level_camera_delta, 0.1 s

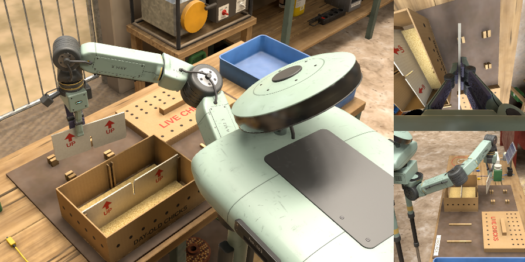R -323 921 1143, -1 100 0, -51 -1 86, 3. Base. Camera 1963, 1 63 78, 100 -1 0

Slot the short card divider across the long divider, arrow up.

R512484491499519500497
